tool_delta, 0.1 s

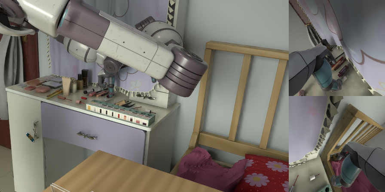R 115 361 1285, -6 100 1, 97 6 24, 44, tips 19 14 150, 21 102 151, 9 54 93. L -165 514 1513, 5 98 19, 63 12 -76, 43, tips 19 -15 150, 22 -103 151, 9 -55 93. Base. Camera 551, 3 33 94, 100 -8 0

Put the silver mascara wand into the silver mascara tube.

R500500500500500500501t500500500i500500500m500499500 L500500500500500500501t501500499i501502497m500500500 B500500500
